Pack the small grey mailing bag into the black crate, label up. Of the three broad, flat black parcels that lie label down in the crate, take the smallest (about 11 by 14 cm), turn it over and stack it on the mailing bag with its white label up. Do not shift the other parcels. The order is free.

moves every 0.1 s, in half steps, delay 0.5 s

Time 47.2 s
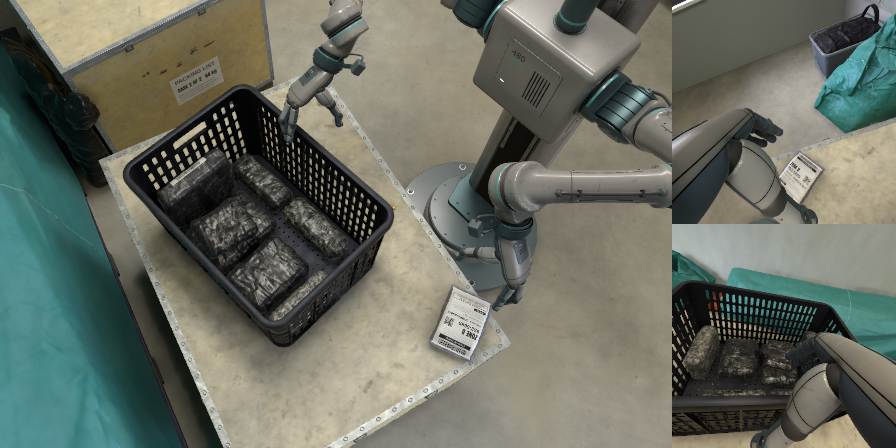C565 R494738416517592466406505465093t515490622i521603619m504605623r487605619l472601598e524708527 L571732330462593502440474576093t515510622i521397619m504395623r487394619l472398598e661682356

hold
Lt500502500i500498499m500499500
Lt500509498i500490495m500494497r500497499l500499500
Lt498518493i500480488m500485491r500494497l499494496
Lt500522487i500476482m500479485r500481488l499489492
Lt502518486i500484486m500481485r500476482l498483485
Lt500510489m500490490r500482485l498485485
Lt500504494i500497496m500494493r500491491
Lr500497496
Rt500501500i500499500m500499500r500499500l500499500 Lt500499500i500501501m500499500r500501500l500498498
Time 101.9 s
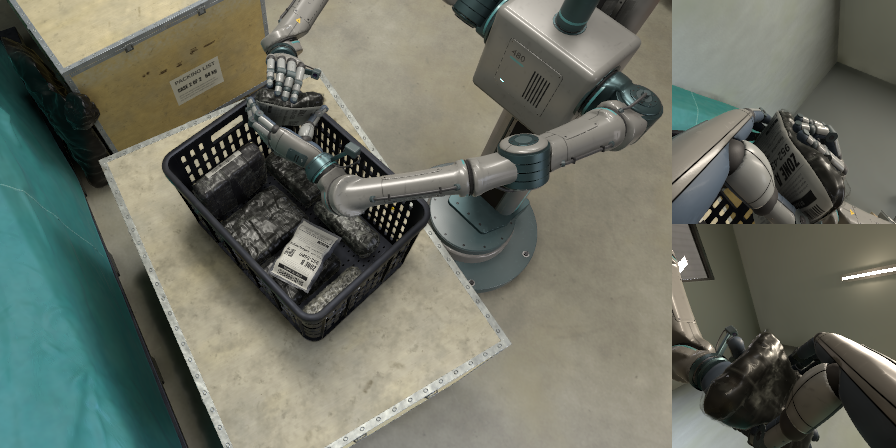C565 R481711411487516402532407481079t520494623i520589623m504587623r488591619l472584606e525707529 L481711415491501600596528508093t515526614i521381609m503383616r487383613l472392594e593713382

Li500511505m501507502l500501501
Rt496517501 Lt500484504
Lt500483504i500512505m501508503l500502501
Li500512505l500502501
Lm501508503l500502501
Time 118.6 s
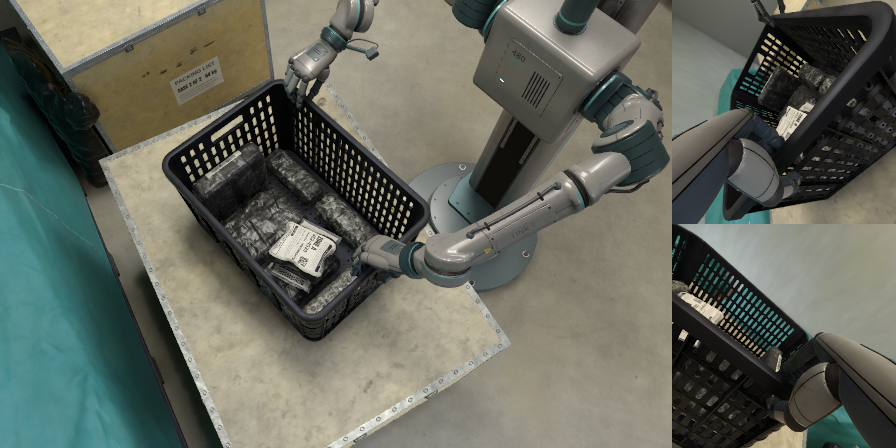C565 R488751446474594477432466436022t515529622i521565623m504566622r488565620l472563608e546726555 L523751342477595479569501427020t515470622i521434623m504435623r488436620l473433608e623681367

Rm500495500 Lt500495498i500502500m500503499l500501500
Rt500506498i500499500m500499499r500497499l500496500 Lt502483492i499511498m500507498r500502499
Rt502519493i500491498m500496497r500495498l500495499 Lt504473485i499517495m501510496r500504499
Rt503529488i499485496m501492496r500494498 Lt504471484i499518494m501510496l501502500
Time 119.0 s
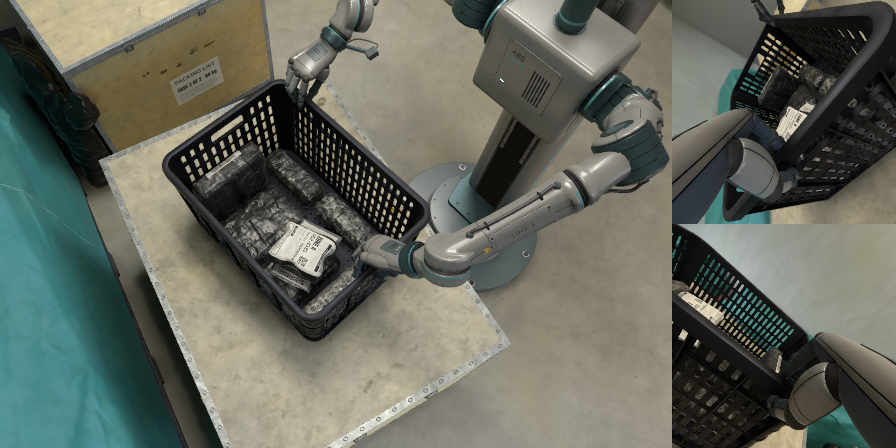C565 R488751446474594477432466435016t515530622i521561622m504561623r488560620l472563608e546726555 L523751342477595479568501427013t515464622i521438623m504436623r488436619l472438608e623681367

R500500500t504531486i499485496m501490496r501493498l501495499 Lt504471484i499519494m501510496r500504499l501505499
Ri499487496l502497499 Li499518494
hold
Rt504530485l501498500 Ll501503500
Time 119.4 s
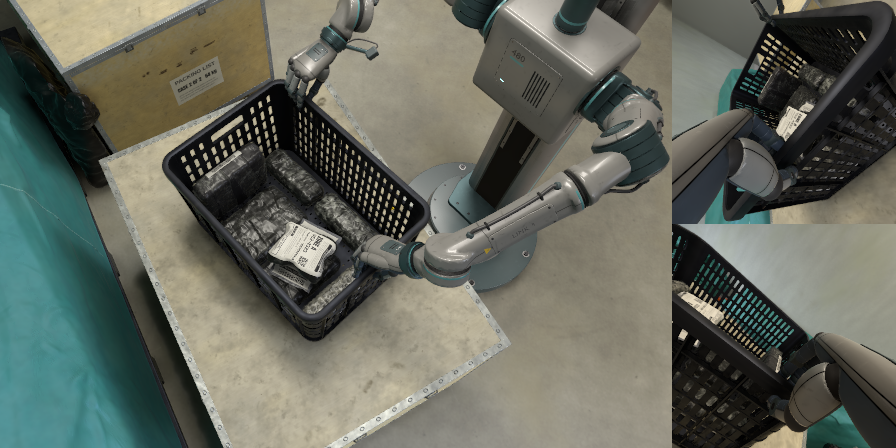C565 R488751446474594477432466435015t515531622i521563623m504559623r488560620l472562608e546726555 L523751342477595479568501427010t515462622i521438623m504437623r488436619l472438608e623681367

Rl500499500
R493502499 L494498498
R479502497499500501500r500493497l500496499 L483498495
R460502494l500497500 L467500492
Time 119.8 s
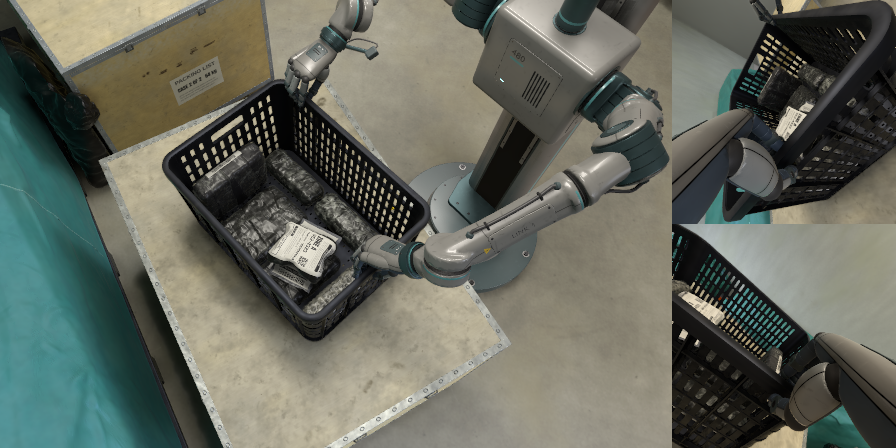C565 R488751446475594478432466435012t515532622i520560622m505558623r488559620l472562608e546726555 L523751342477595479568501427008t515461622i520439622m505437623r487437619l472439608e623681366

R440502492499500501500m500492496l500499500 L450500490501496499500
R430500491499500501500 L440500489
R427500492499500501500i500488496r501495498l501496499 L438500488500496500500
R434500493499500501500l501494499 L446500489
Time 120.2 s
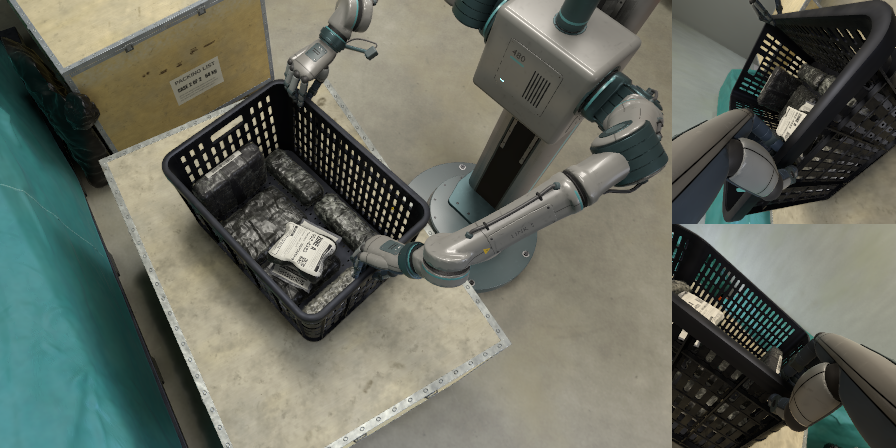C565 R487751446475594478432466435012t515532621i520559622m505557623r488558620l473562608e546726555 L523751342477595479568501427008t516462622i520439622m505438623r487437619l472439608e622682367

R447500496499500501500t503531485l500496499 L460500491501496501500
R466500499l500498500 L474500493
R482500503 L487500497500496500500
R492500503497502503500
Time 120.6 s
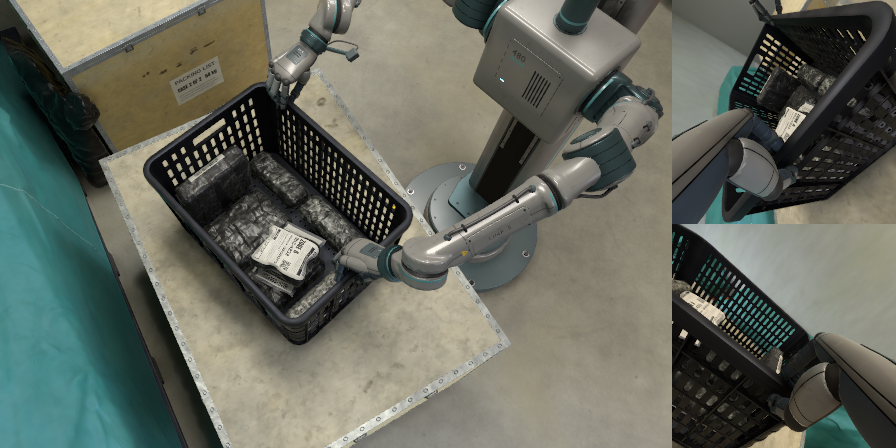C565 R475751444475594478433467434011t516532621i520559622m504557623r487558620l472561608e540724551 L512751340477595479569500427008t516462622i520439622m505438623r487437619l472439608e614689368

Rl500496499
hold
hold
Rl501499500 Lt502471484m500509497l500503499
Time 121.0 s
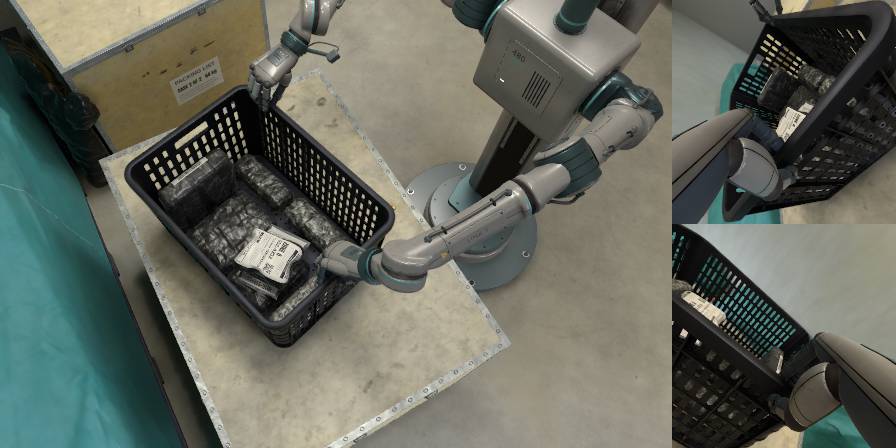C565 R467751442476594478434467433011t516532621i521559622m504557623r488558620l472561608e536722546 L505751340477595479569501428008t516461622i520439622m505438623r487437619l472439608e605699370

hold
Ll501504499
Rl500496499 Ll501502500
hold
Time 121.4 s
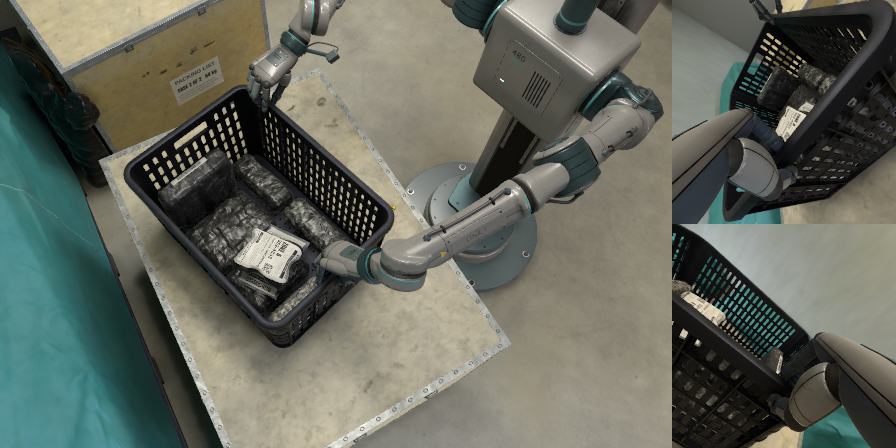C565 R467751442475594477434467433011t516532621i521559622m504557623r488558620l472560608e536722546 L505751340477595479570501428008t516462622i520439622m505437623r487437619l472439608e605699370

hold
Rl500499500 Ll501505499
hold
Rt502527488i500490496m500493496 Lt502474486i500516495m500508497l501504499
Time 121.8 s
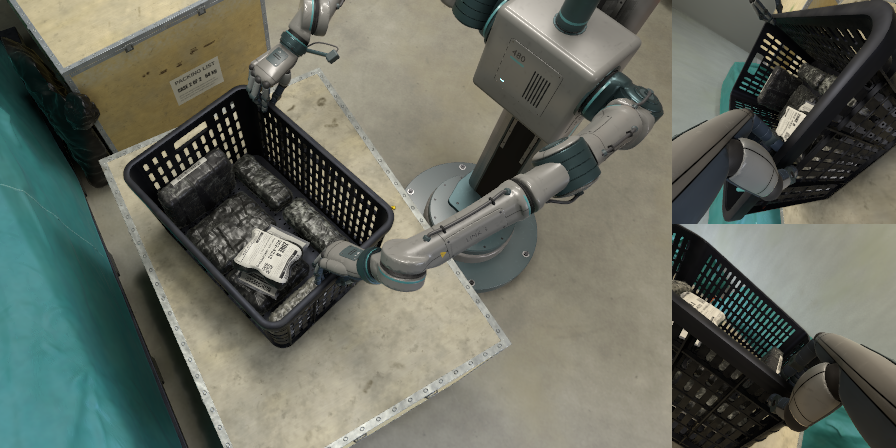C565 R467751442475594477434466433011t516532621i521559622m504557623r488558620l473561608e536722546 L505751340477595479570501428008t515461622i520439622m504437623r487437619l472439608e605699370

Rt501513496i500495499m500497499r500498499l500499500 Lt501488495i500507498m500504499r500501500l501502500
Rt500499500i499500500m500501500r500501500l500500499 Lt500501500i500499500m500499500r500499500l500499500
R495500503t500497500i499503501m500502500r500502500 Lt500502500i500497500m500497500r500497500l500497500
Rt500496500i500504501m500504500r500504500l499504500 Lt500504500i500496500m500495500r500496500l500495500
Rt499489499i500512500m500511499r500511500l499512500 Lt500516500i500488500m500492499r500489500l501486499
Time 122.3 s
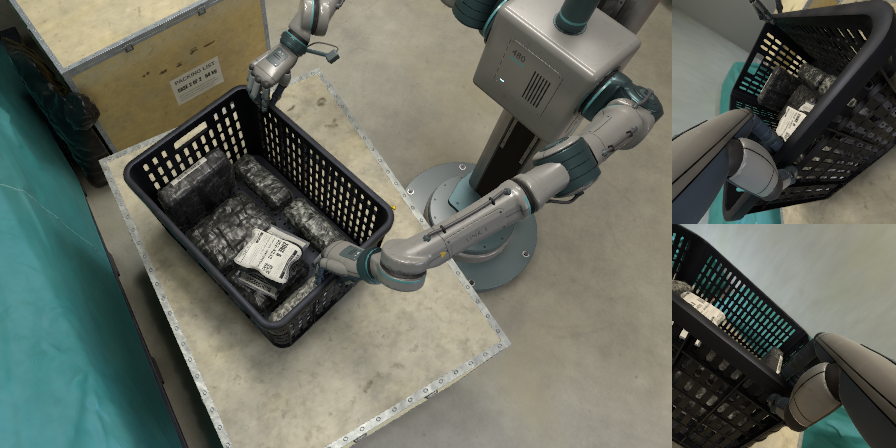C565 R467751442476594477434466433011t516532621i521559622m504557623r488558620l472561608e536722546 L505751340477595479570501429008t515461622i520439622m504437623r487437619l472439608e605699370

Rt499475500i500523500m500524500r500523500l499523498 Lt500528501i500475500m500480500r500482501l500475496
Rt499473500i500527499m500529500r500524501l500520497 Lt500530500i500474499m500475500r500476500l498475495
Rt499483500l500516497 Lt500521500i501484499m500483500r500483500l500484496
Rm500511500r500512499l500511497 Lt500510499m500491499r500490499l500493497
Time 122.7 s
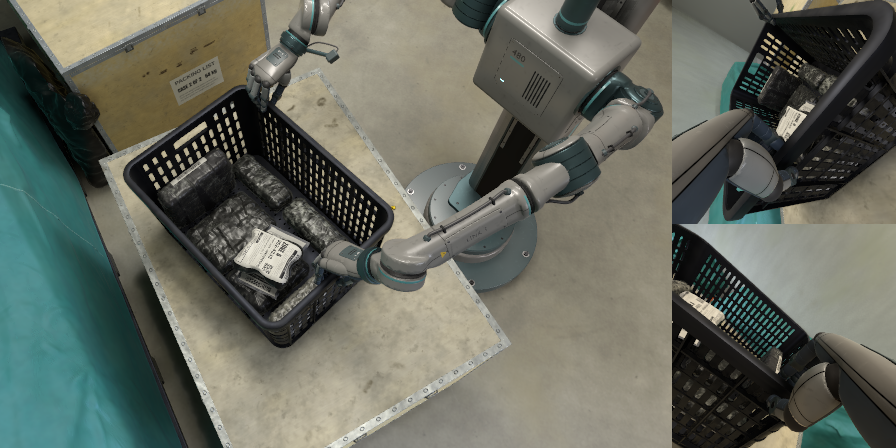C565 R466751442475594477434466433016t516530622i520561622m504559623r487560620l473562607e536722546 L505751339477595479570501429013t515463622i520436623m504435623r487435619l472437608e605699370

hold
Li500499500
hold
hold
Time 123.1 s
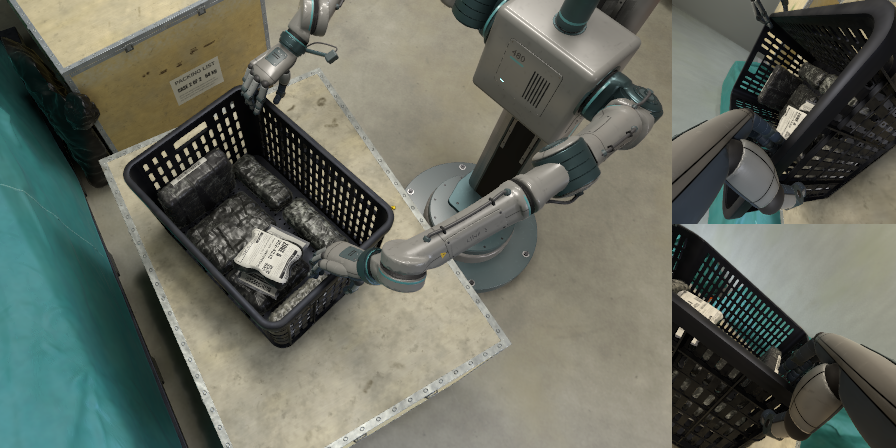C565 R466751442475594477434466433059t515508622i520583624m504581623r487581620l472582606e536722547 L505751339477595479571501429058t515488623i520414623m504416623r487417620l472414605e605699370

hold
hold
hold
R500482500 L499482499
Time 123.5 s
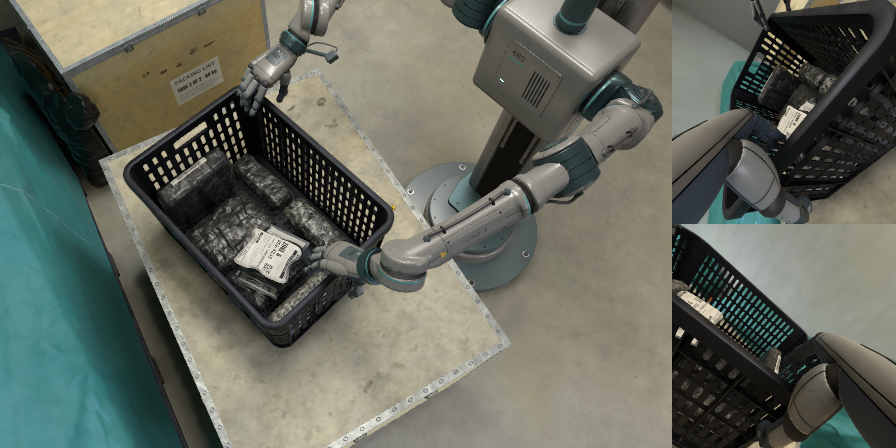C565 R466751442475594477434466433075t515502622i521592622m504592623r487593619l472593603e536722547 L505751339478595479571501429075t515498622i521408622m504408622r487407619l472407603e605699370

R501456501 L499456499
R510434509 L510434509
R524422521 L525420523
R542424534 L540422536
R554436545 L551434545
R549454544 L548452542e558424519
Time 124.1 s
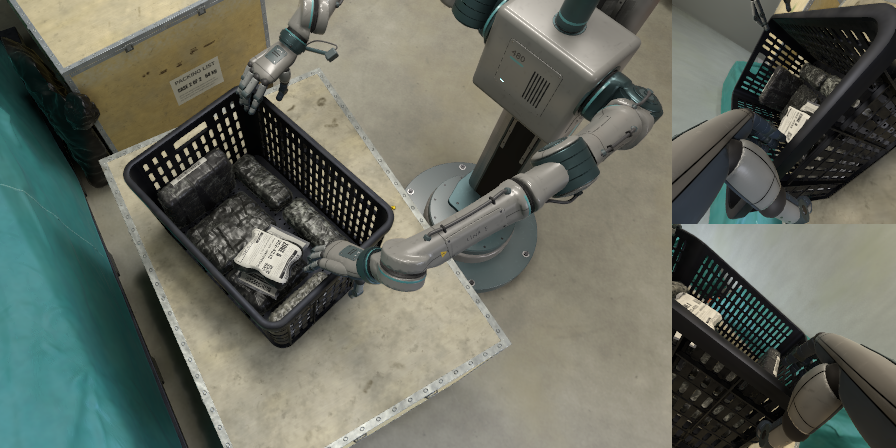C565 R466748442475594477434466433075t515502622i521592622m504592623r487593619l472593603e536722546 L504748339478595479570501429075t515498622i521407622m504408622r487407619l472407603e604699371

R537466533 L537466533e542446519
R521482516 L521482519
L506494505503502500500
R500502500
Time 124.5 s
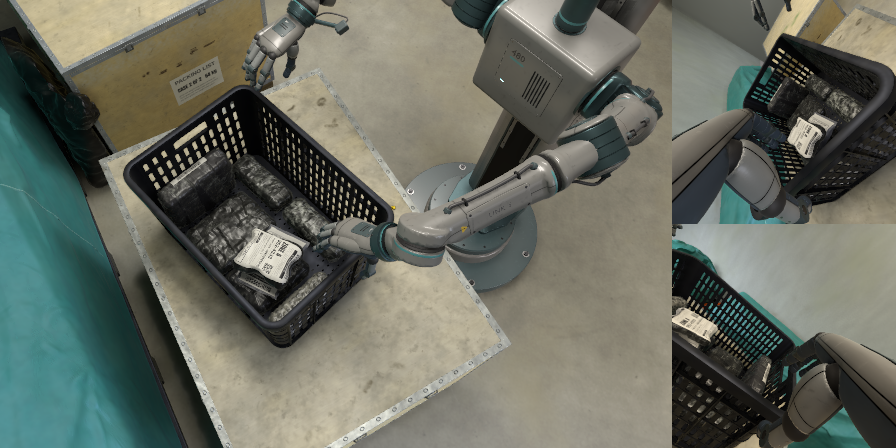C565 R472732448474594477434465434075t515502622i521592622m504592623r487593619l472593603e538722549 L511733345477595479571501429075t515498622i521407622m504408622r487407619l472407603e611686372

hold
hold
hold
hold
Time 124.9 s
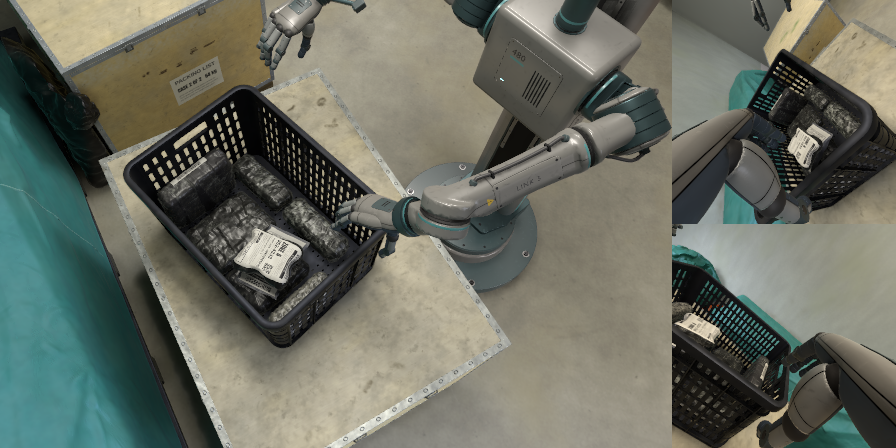C565 R479726454474594477434465433075t515502622i521592622m504592623r487593619l472593603e543725553 L518726351477595478571501429075t515498622i521407622m504408622r487407619l472407603e621673376

R499500499 L500500500
hold
hold
hold
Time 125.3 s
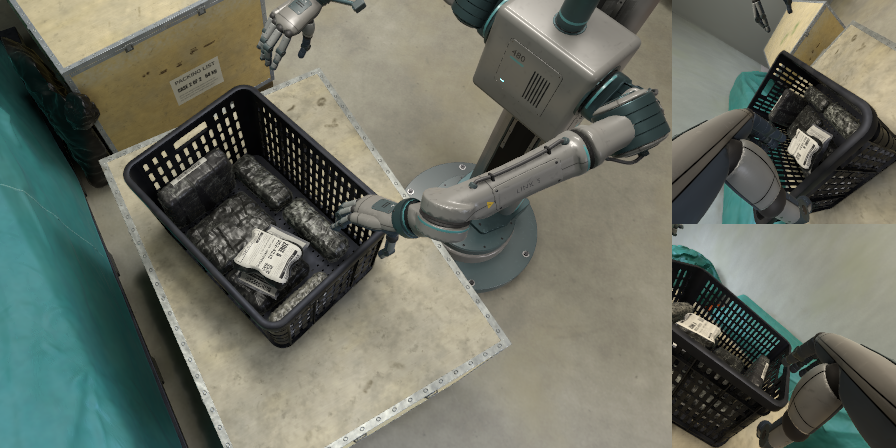C565 R479726454474594477434465433075t515502622i521592622m504592623r487593619l472593603e543725553 L518726351477595479570501429075t515498622i521407622m504408622r487407619l472407603e621674375

hold
hold
hold
hold
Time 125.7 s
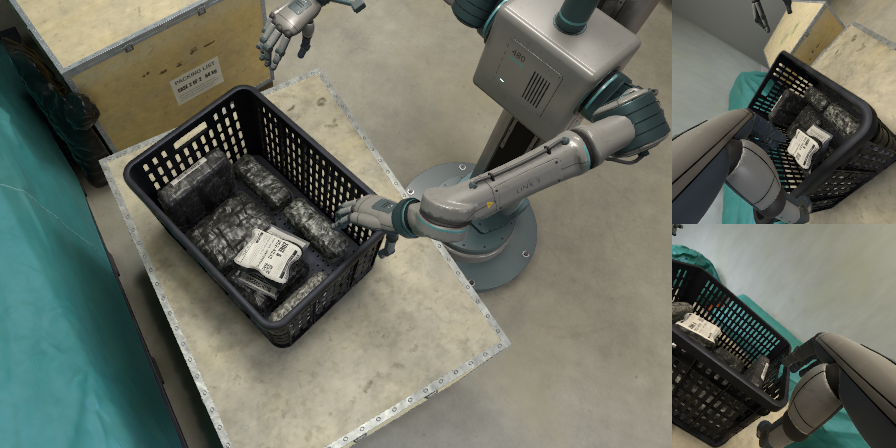C565 R479726454474594477434466433075t515502622i521592622m504592623r487593619l472593603e543725553 L518726351477595479570501429075t515498622i521407622m504408622r487407619l472407603e621674375

hold
hold
hold
hold
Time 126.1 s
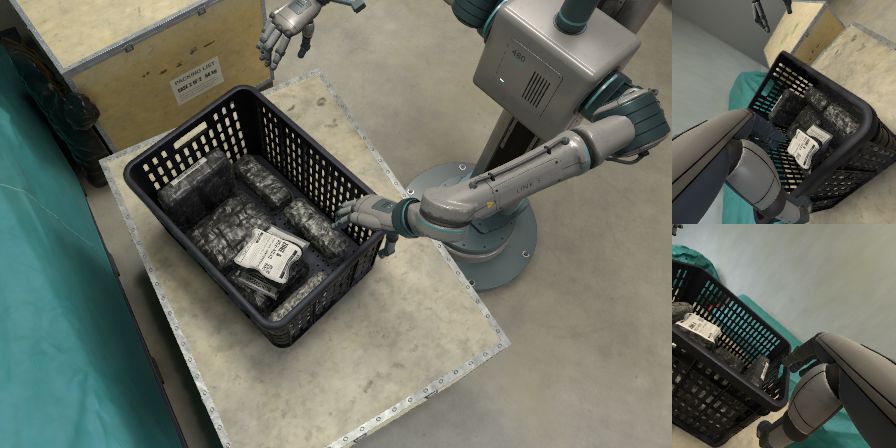C565 R479726454474594477434466433075t515502622i521592622m504592623r487593619l472593603e543725553 L518726351477595479570501429075t515498622i521407622m504408622r487407619l472407603e621674375

hold
hold
hold
hold
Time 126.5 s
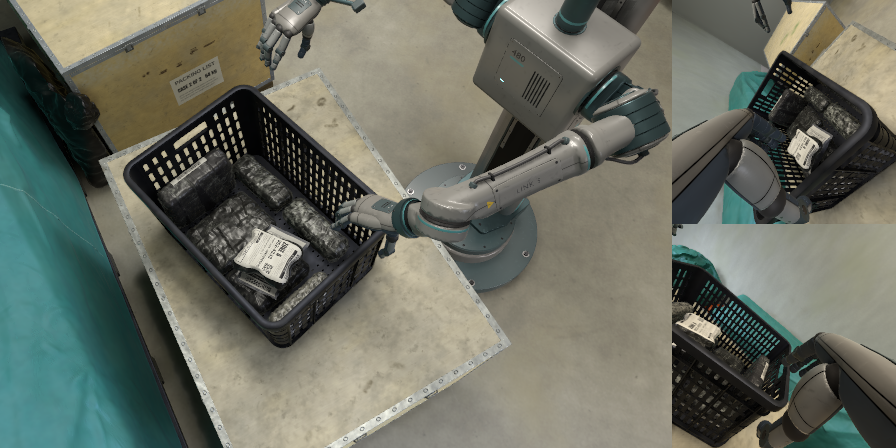C565 R479726454474594477434466433075t515502622i521592622m504592623r487593619l472593603e543725553 L518726351477595479570501429075t515498622i521407622m504408622r487407619l472407603e621674375

done
